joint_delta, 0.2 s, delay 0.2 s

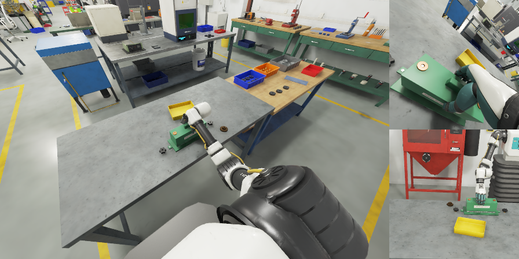R joints 22 20 87 22 -72 -3, 552 -357 94, -1 1 -100, 100 3 -1, 70, tips 15 3 125, 21 88 126, 4 89 125, -13 89 122, -27 89 109. Torso joints 457. Base. Head -36 47. Camera 58 -51 708, 55 -39 -74, -58 -81 0

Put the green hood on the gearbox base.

R498500500499505499485t499533496i499483499m500492499r500495500l500500500 B500500500
